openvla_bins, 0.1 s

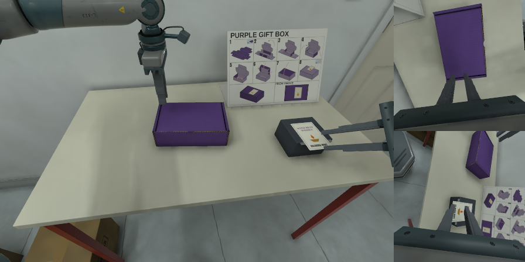R 355 24 471, -37 14 92, -8 -99 12, 30. L -114 -113 595, 1 69 73, 2 73 -69, 27. Base. Head 10 45. Camera 477, 0 -71 -70

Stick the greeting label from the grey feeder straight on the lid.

129 134 133 129 129 128 60 128 128 128 128 128 128 54 128 128 128 128 128
